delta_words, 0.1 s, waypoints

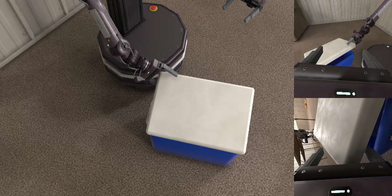R 52 1136 745, 81 53 -26, -54 84 1, 110. L 339 876 907, -73 30 -61, -60 13 79, 110. Camera 1478, -4 87 50, 100 4 0

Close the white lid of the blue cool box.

R left 1 down 14 away 5 tipnear 1 ccw 1 tipleft 2 L right 0
